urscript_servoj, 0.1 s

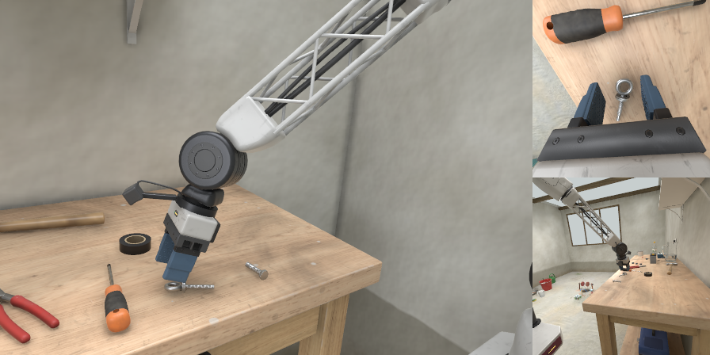R joints -55 0 33 102 19 27 141, 436 633 932, 6 35 -94, 98 -21 -1, 52. Camera -131 893 1275, 76 -59 -28, -59 -80 8
servoj([-0.9523, -0.0060, 0.5814, 1.7854, 0.3316, 0.4760, 2.4603])
rq_move(115)

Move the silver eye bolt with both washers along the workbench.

servoj([-0.9410, -0.0615, 0.5428, 1.8128, 0.2999, 0.5424, 2.4862])
